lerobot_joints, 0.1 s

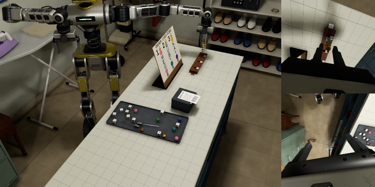R joints 118 29 -95 110 -64 90 -100, 357 -69 332, 0 0 -100, 0 100 0, 110. L joints 105 119 -100 41 -97 86 79, -32 777 143, 0 0 -100, 40 92 0, 30. Torso joints 473. Base. Camera 1679 347 1113, -77 -2 -64, 1 100 -4
{"right_j1.pos": 117.6, "right_j2.pos": 29.2, "right_j3.pos": -94.6, "right_j4.pos": 110.2, "right_j5.pos": -64.4, "right_j6.pos": 90.3, "right_j7.pos": -99.9, "right_grip.pos": 100, "left_j1.pos": 104.5, "left_j2.pos": 119.5, "left_j3.pos": -99.8, "left_j4.pos": 41.0, "left_j5.pos": -96.8, "left_j6.pos": 86.4, "left_j7.pos": 78.7, "left_grip.pos": 27, "t1.pos": 473.3, "forward.pos": 0.0, "left.pos": 0.0, "turn_left.pos": 0.0}

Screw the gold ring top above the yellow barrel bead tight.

{"right_j1.pos": 117.6, "right_j2.pos": 29.2, "right_j3.pos": -94.6, "right_j4.pos": 110.2, "right_j5.pos": -64.4, "right_j6.pos": 90.3, "right_j7.pos": -99.9, "right_grip.pos": 100, "left_j1.pos": 104.4, "left_j2.pos": 119.6, "left_j3.pos": -99.7, "left_j4.pos": 41.1, "left_j5.pos": -96.8, "left_j6.pos": 86.4, "left_j7.pos": 78.8, "left_grip.pos": 8, "t1.pos": 473.3, "forward.pos": 0.0, "left.pos": 0.0, "turn_left.pos": 0.0}
